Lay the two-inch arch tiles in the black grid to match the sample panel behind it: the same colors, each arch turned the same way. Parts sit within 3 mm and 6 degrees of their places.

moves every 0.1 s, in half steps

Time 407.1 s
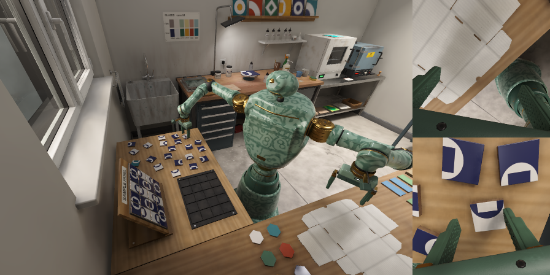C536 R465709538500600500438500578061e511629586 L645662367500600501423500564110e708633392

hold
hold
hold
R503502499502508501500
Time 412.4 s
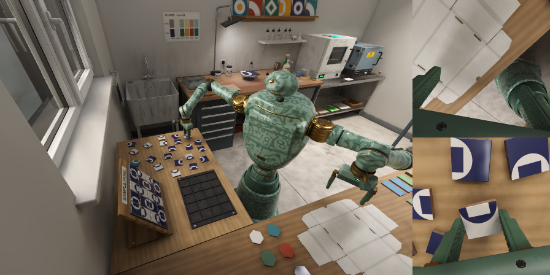C536 R469707531500600500447500585049e510628585 L645662367501600501423500564110e708633392

R538470418500506500500
R541486402501506498500
R545496399501504498500
R547498398500504500500
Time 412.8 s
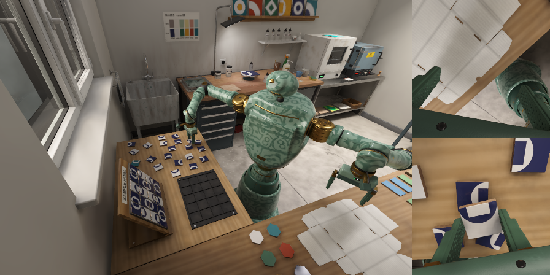C536 R478705509500600501450499586049e502632578 L645662367501600501423500564110e708633392

R547498400498506499500
R545500399498506499500
R545500399500504500500
R545498399500504500500
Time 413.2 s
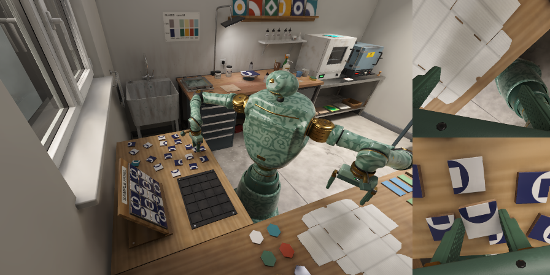C536 R488705487500600501453499588049e491642561 L645662367501600501423500564110e708633392

R545498399498506499500e462530404
R545498399498506499500
R544498401500506500500
R547500400
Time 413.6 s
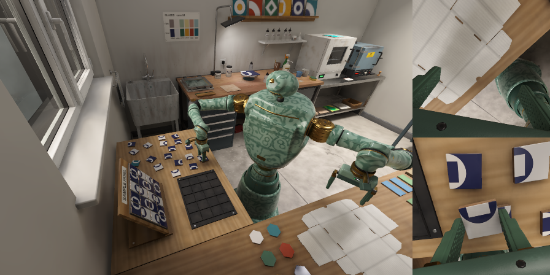C536 R498705465500600501457499590049e484648538 L645662367501600501423500564110e708633392

R547500400497504501500
R545498399497506501500
R544498401498506499500
R545498399498504499500
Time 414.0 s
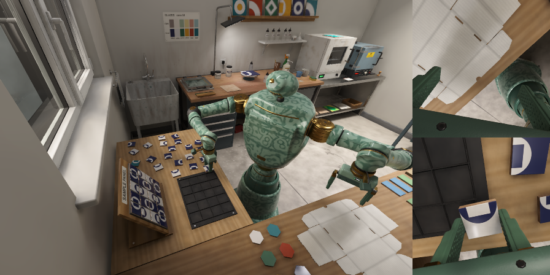C536 R508705443500600501460500592049e484650514 L645662367501600501423500564110e708633392

R545498399497504501500
R545498399497506501500
R543500403498506499500
R540508412498504499500e546512414
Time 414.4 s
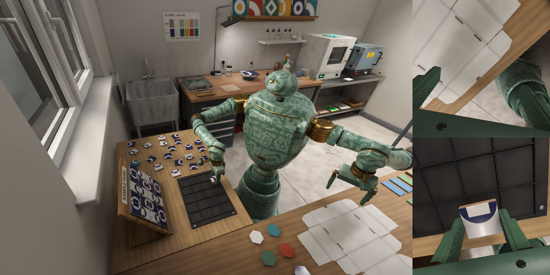C536 R518705421500600501464499593049e491650491 L645662367501600501423500564110e708633392

R533514425498504499500e544518431
R520512456
hold
R497500501
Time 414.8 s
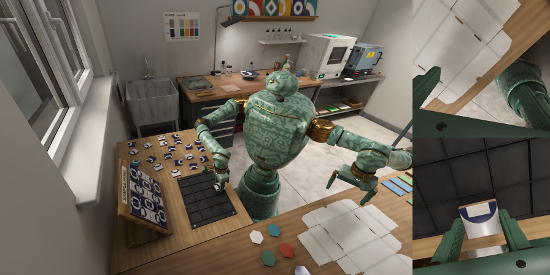C536 R521707413500600500465500594049e497652481 L645662367501600501423500564110e708633392

hold
hold
hold
R497510497500502500500
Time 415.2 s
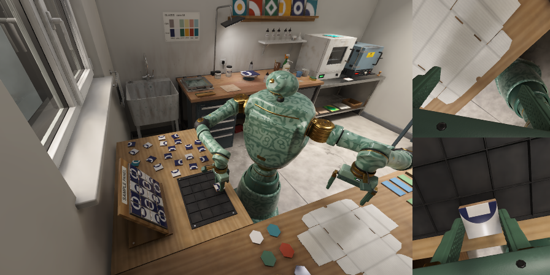C536 R521707413500600500465500594049e497652482 L645662367500600501423500564110e708633392

R495520496500504500500
R497524497
R500520500
R500514500
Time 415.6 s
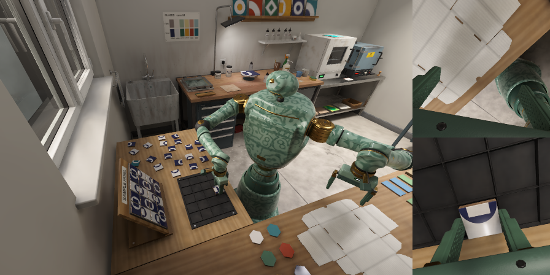C536 R521712413501600500467500594049e498655481 L645662367501600501423500564110e708633392

R500508500500500500512
hold
hold
hold
R499496504
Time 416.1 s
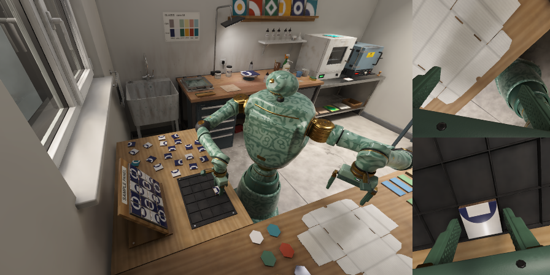C536 R521713412501600500467500594061e499656481 L645662367501600501423500564110e708633392

R496480516
R492466533
R484472562500498500500
R475488587500496500500
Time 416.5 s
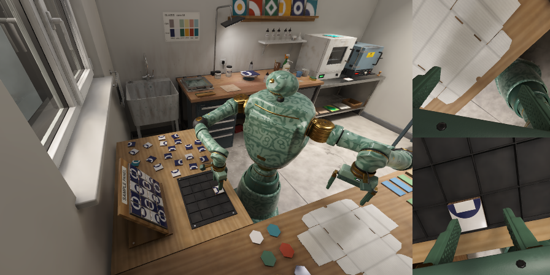C536 R519708420500600500466500594061e494653488 L645662367500600501423500564110e708633392

R472498601500496500500
R473500605
R473500605503498499500
R473500605503496499500
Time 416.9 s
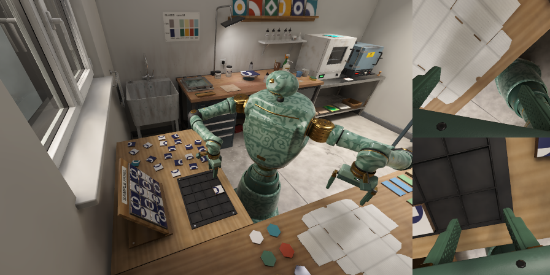C536 R513707442500600499464501593061e485651509 L645662367500600501423500564110e708633392

R473500605e486498605
R473500605502496501500
R471500604
R471500604500498500500
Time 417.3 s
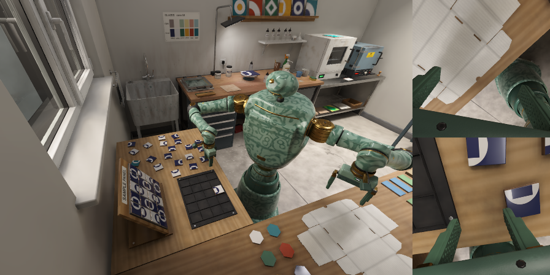C536 R506707464500600499462500592061e483650532 L645662367500600501423500564110e708633392

R473500605501498498500
R473500605503496499500
R472500602502496501500
R472500601
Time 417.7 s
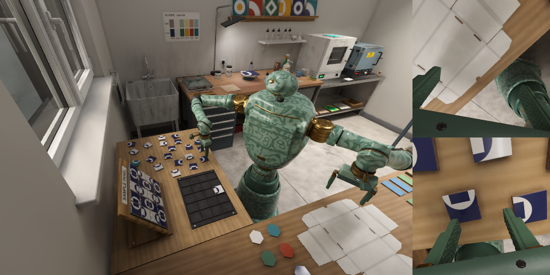C536 R500708486500600499459500591061e489644557 L645662367500600501423500564110e708633392

R476510591500498500500
R479522577500496500500
R488516545
R496506516
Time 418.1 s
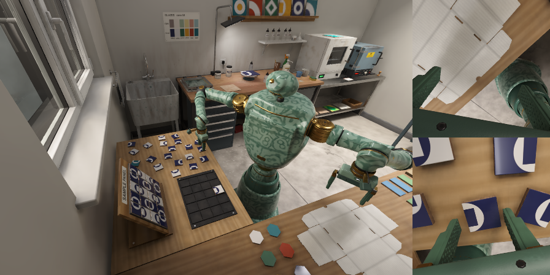C536 R496710502500600499458501591061e497637572 L645662367500600501423500564110e708633392

hold
hold
R499510497502502501500
R499520497
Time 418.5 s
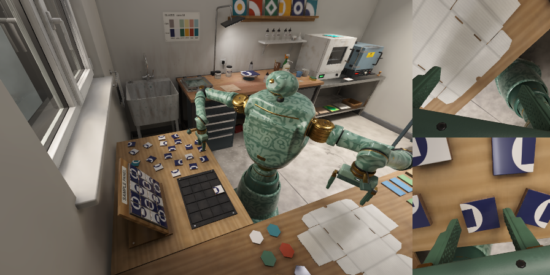C536 R496712502499600500458500591061e497637572 L645662367500600501423500564110e707633392

R501518498
R500508500500502500500
hold
hold
